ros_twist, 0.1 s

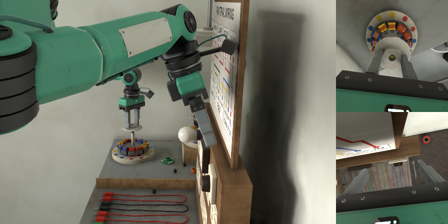R 573 -246 410, 35 0 -94, 0 -100 0, 110. L 336 533 146, 0 0 -100, -63 -78 0, 41. Base. Camera 502 -928 653, -1 96 -30, 100 1 1

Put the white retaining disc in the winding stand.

right_twist: {linear: {x: 0.000, y: 0.000, z: 0.000}, angular: {x: 0.00, y: 0.00, z: 0.00}}
right_gripper: {position: 0.110}
left_twist: {linear: {x: 0.000, y: 0.000, z: -0.024}, angular: {x: 0.00, y: 0.00, z: 0.00}}
left_gripper: {position: 0.030}
cmd_vel: {linear: {x: 0.000, y: 0.000}, angular: {z: 0.00}}
